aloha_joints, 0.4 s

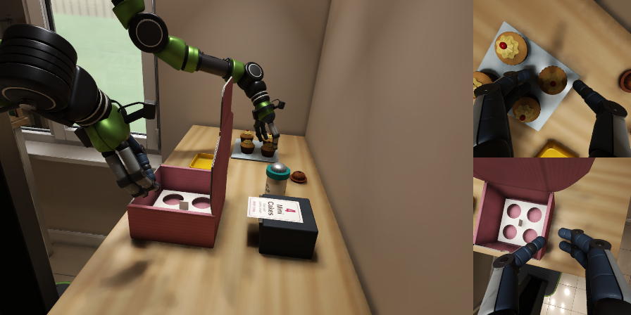R joints -9 -12 111 47 -86 67, 443 -59 163, 42 22 -88, 41 -91 -3, 20, tips 0 -19 145, 12 18 147, -12 18 147. L joints 34 25 52 44 -65 72, 604 494 64, 23 18 -96, 61 -79 0, 66, tips 0 42 145, 12 -41 147, -12 -41 147. Torso joints 835. Base. Camera 672 -443 418, -17 89 -42, 97 22 8
[0.594, 0.430, 0.913, 0.765, -1.135, 1.259, 0.52, 0.000, 0.042, 0.145, 0.012, -0.041, 0.147, -0.012, -0.041, 0.147, -0.160, -0.218, 1.944, 0.829, -1.496, 1.171, 0.16, 0.000, -0.019, 0.145, 0.012, 0.018, 0.147, -0.012, 0.018, 0.147, 0.835, 0.000, 0.000, 0.000]

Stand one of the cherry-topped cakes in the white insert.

[0.594, 0.467, 0.784, 0.799, -1.068, 1.183, 0.52, 0.000, 0.042, 0.145, 0.012, -0.041, 0.147, -0.012, -0.041, 0.147, -0.160, -0.219, 1.944, 0.829, -1.496, 1.171, 0.15, 0.000, -0.019, 0.145, 0.012, 0.018, 0.147, -0.012, 0.017, 0.146, 0.835, 0.000, 0.000, 0.000]
